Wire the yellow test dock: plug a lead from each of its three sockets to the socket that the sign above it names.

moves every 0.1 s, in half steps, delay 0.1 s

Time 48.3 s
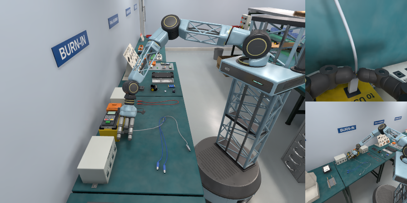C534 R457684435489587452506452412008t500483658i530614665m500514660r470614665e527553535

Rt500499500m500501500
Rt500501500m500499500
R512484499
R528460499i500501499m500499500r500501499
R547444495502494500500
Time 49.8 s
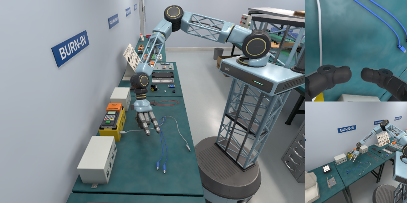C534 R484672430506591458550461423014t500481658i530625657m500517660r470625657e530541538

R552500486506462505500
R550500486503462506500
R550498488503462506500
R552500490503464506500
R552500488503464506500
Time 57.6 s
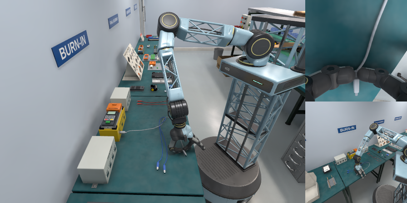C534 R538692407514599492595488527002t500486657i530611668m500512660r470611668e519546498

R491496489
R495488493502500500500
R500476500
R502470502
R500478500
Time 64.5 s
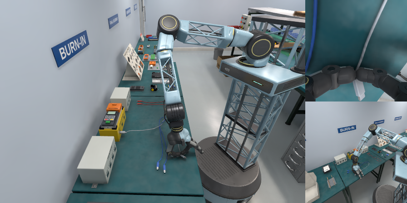C534 R534692400515598491595488530000t500487657i530610668m500509660r470610668e518549494

R489504489506498503500
R491500489
R495492493
R496484498
R498472500
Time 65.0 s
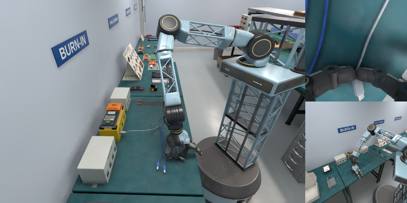C534 R532692398514599494595489531000t500487658i530610668m500509660r470610668e518548490

R500472498
R502482498
hold
R500500502
hold
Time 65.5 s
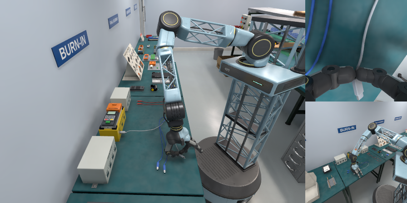C534 R532687398514599494595489531000t500487658i530610668m500509660r470610668e519544490

R504504504498502498500e498510518
R515510510489504493500
R524516517481504490500
R524516517481504490500
R521512512489502495500
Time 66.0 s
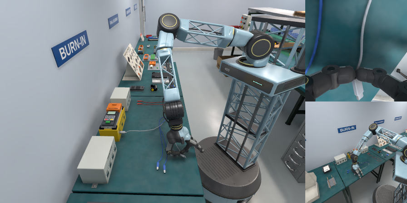C534 R534689400517598488595487529000t500487658i530610668m500509660r470610668e519548498

R511506505494502497500
hold
hold
hold
R500502500
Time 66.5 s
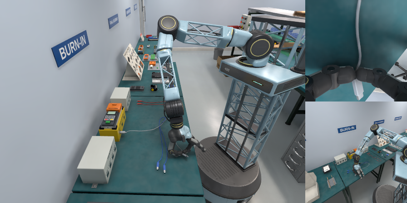C534 R537690401520596482595486529000t500487658i530610668m500509660r470610668e519550503

R500504500
R500506500
R500506500
R500506500
R500504500
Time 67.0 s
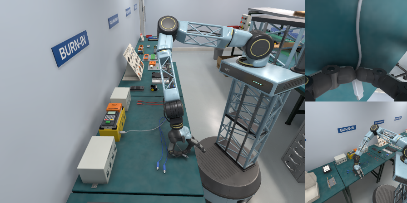C534 R537692401520596482595486529000t500487658i530610668m500509660r470610668e519551503

R500504500
R500500500
hold
hold
hold
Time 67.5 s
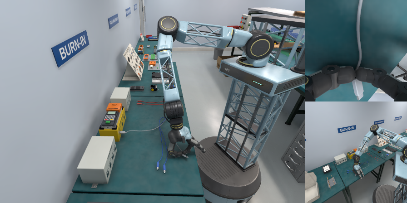C534 R537692401520596482595486529000t500487658i530610668m500509660r470610668e519551502

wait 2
R496502496502498502500
R495504489504498502500
R491504487507498505500
R491504487509498505500
R491502487509498505500
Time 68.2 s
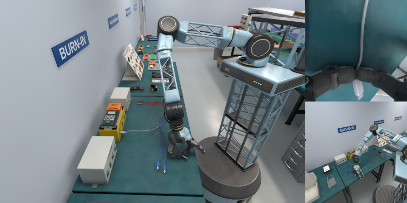C534 R536692400518597485595487529000t500487657i530610668m500509660r470610668e518550499

R492502485508498503500
R490502485508498503500
R490504485509500505500
R491504487509500505500
R492502485510498503500
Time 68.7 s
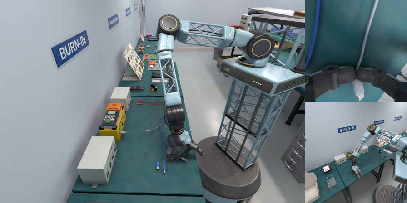C534 R534692397515599492595488529000t500487657i530610668m500509660r470610668e518548489

R489504487508498503500
R489502487506500503500
R493496491
R496488496502500500500
R500476500e501490506
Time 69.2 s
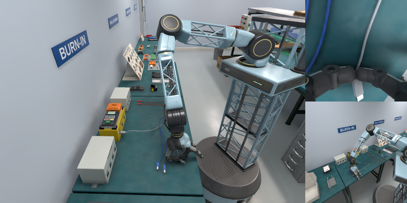C534 R532692394512599498595489529000t500487658i530610668m500509660r470610668e519547482

R502470500
R500478500
hold
hold
hold
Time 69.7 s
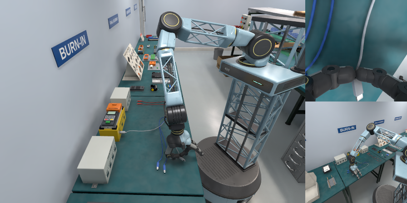C534 R532687394512599499595489530000t500487658i530610668m500509660r470610668e519544484

R484480496500504500500
R471460493500508498500
R459452489503520494500
R461462489503530492500
R463472490503536492500e500500514
